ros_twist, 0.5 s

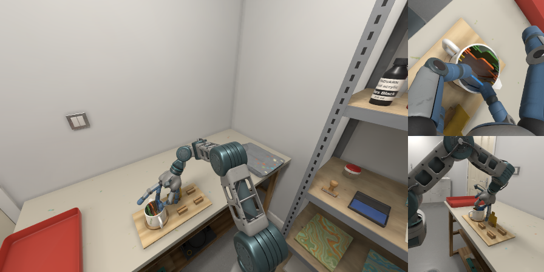R 527 -6 113, -1 59 -81, 100 1 -1, 25, tips 0 -23 157, 97 0 156, 0 21 157, -98 0 155. Base. Camera 14 109 725, 71 -52 -48, -59 -81 0

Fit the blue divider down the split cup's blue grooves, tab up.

twist: {linear: {x: 0.000, y: 0.000, z: -0.002}, angular: {x: 0.00, y: 0.00, z: 0.00}}
gripper: {position: 0.030}
thumb: {thumb_x: 0.000, thumb_y: -0.024, thumb_z: 0.007}
index: {index_x: 0.000, index_y: 0.000, index_z: 0.000}
middle: {middle_x: 0.000, middle_y: 0.034, middle_z: 0.013}
ring: {ring_x: 0.000, ring_y: 0.000, ring_z: 0.000}
cmd_vel: {linear: {x: 0.000, y: 0.000}, angular: {z: 0.000}}
